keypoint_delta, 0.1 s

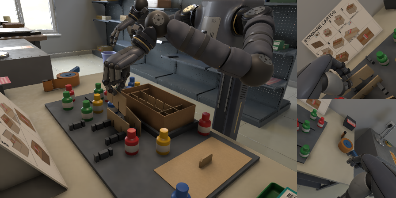R -127 195 1141, 0 100 0, -91 0 -41, 96, tips 15 -12 123, 21 106 124, 4 106 125, -13 107 122, -28 104 102. L -90 230 575, -10 99 -6, 87 11 48, 0, tips 15 -39 124, 24 -55 125, 6 -54 125, -10 -41 63, -22 -40 57. Base. Camera 386, 1 41 91, 100 -3 0

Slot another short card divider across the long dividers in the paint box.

R500500500 L520491508495500501501501510t500497499i500501500m500502499r500501500l500500501 B500500500
